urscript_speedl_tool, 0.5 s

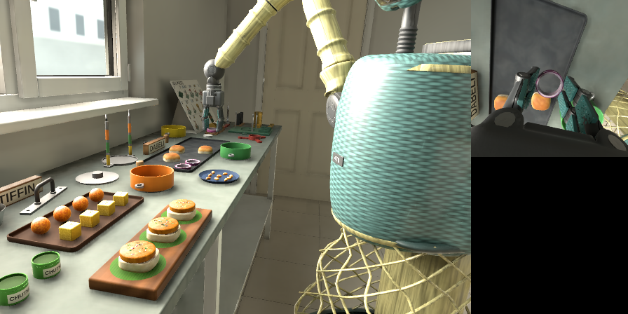R -85 232 1439, 0 100 1, 97 0 -24, 47. Camera 331, 1 24 97, 100 -5 0

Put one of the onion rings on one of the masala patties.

speedl(in_tool([-0.277, 0.039, -0.020, 0.00, 0.00, 0.00]), a=5)
rq_move(154)
